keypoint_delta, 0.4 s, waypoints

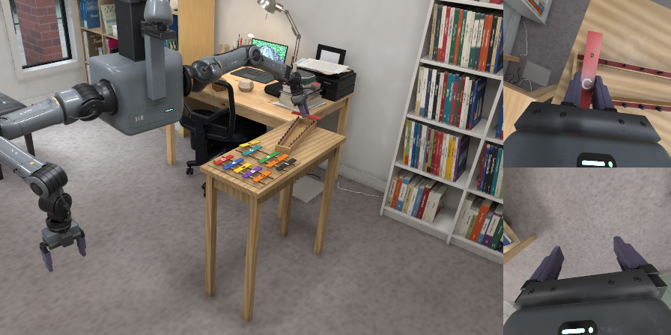R -518 954 1070, 0 100 0, 71 0 70, 94. L 346 925 2273, 41 91 -7, -42 12 -90, 24. Base. Camera 1808, 3 49 87, 100 -6 0

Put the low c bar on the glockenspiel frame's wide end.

R500500500 L501509502505498511496500492 B500500500
